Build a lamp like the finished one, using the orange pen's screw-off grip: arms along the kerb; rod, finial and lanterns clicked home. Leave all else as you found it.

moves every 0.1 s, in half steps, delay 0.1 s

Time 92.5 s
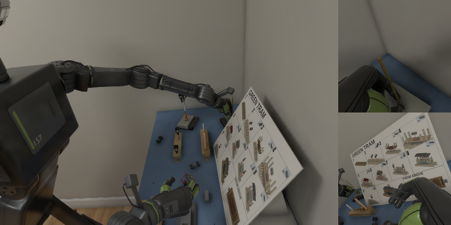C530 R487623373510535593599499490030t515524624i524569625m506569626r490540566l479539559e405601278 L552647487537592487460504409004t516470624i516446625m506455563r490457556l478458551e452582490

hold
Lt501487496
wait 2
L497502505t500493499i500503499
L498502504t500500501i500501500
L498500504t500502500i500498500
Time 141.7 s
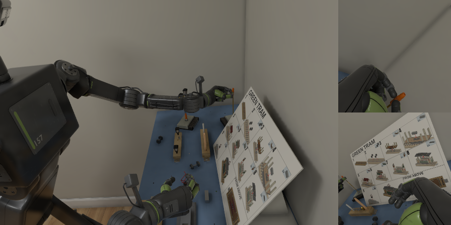C530 R487623373510535593599499490030t515524624i524569625m506569626r490540566l479539559e405601278 L553615487598519496497498400000t518466606i519447608m507456567r490459560l479460554e435607489

hold
hold
L498500499
L498502499e497510492
L496502498e496514487
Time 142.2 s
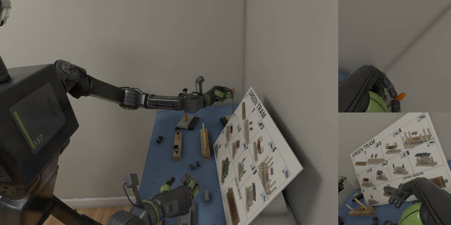C530 R487623373510536593599499490030t515524624i524569625m506569626r490540566l479539559e405601278 L554615487598519496497498400000t518466606i519447608m507456567r490459560l479460554e435607488

L496502498e496512487
L498500499e498508490
L498504499e498510490
Le499506493
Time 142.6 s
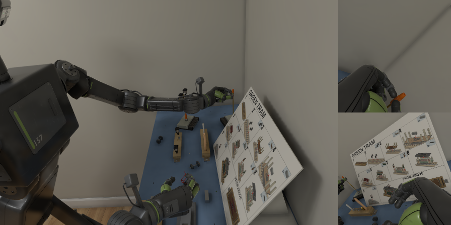C530 R487623373510536593599499490030t515524624i524569625m506569626r490540566l479539559e405601278 L554616487598519496496498400000t518466606i519447608m507456567r490459560l479460554e434610486

hold
hold
hold
L498506499e497508492
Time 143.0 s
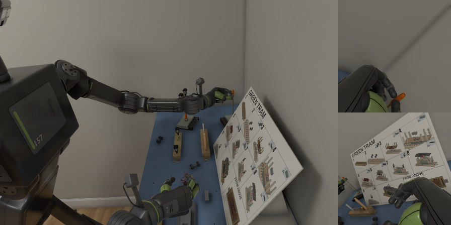C530 R487623373510535593599499490030t515524624i524569625m506569626r490540566l479539559e405601278 L554617487598519496497498400000t518466606i519447608m507456567r490459560l479460554e434611485

L498514499e496514485
L496516498e496514485
L496514500499500502500e496510485
L496516498498500508500e497508487
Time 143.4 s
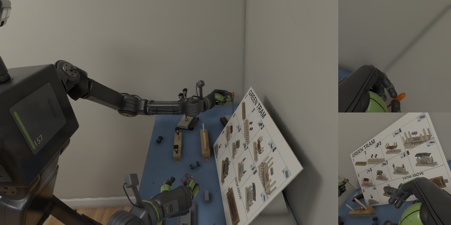C530 R487623373510535593599499490030t515524624i524569625m506569626r490540566l479539559e405601278 L554620487598519496496498400000t518466606i519446608m507456567r490459560l479460554e433613483

L496516498500502513500e501506489
L498516499502502519500e504506488
L498514499502500523500
L498514499501500525500
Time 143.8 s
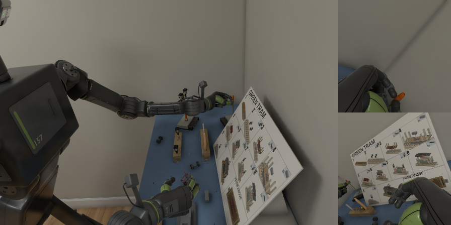C530 R487624373510536593599499490030t515524624i524569625m506569626r490540566l479539559e405601278 L553625487595530495496498400000t518466606i519446608m507456567r490459560l479460554e433614481

L496514498500500527500
L496516498500500527500
L498514499500502527500
L498512499500502527500t500498500m500500501l500500501
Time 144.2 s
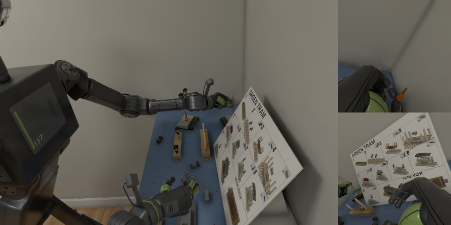C530 R487623373510535593599499490030t515524624i524569625m506569626r490540566l479539559e405601278 L553629487587549495496497400000t518466606i519447608m507456567r490459560l479460554e435613480

L498512499501500525500
L498512499501500525500
L498512499500500527500t500497499
L499512497502502528500
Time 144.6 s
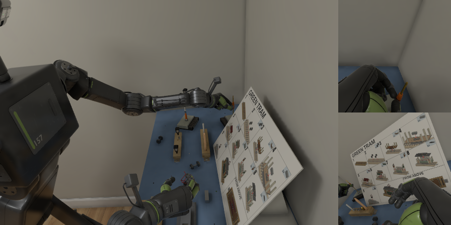C530 R487623373510535593599499490030t515524624i524569625m506569626r490540566l479539559e405601278 L553633487576565495496497400000t518465607i519447608m507457568r490459561l478460555e439610479

L499512497502502528500
L498514499500500527500
L500514500501500525500
L500514500501500525500
